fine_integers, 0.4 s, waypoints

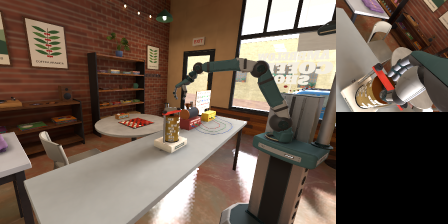R 447 -492 412, 0 0 -100, 60 -80 0, 36, tips 15 21 124, 21 72 125, 4 72 125. Base. Camera 1090 365 550, -52 -82 -22, -85 53 4
44695,-49203,41218,-29767,-9953,50,3607,1497,2117,12421,2101,7204,12547,376,7245,12539,0,0,0

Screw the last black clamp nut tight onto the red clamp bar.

done
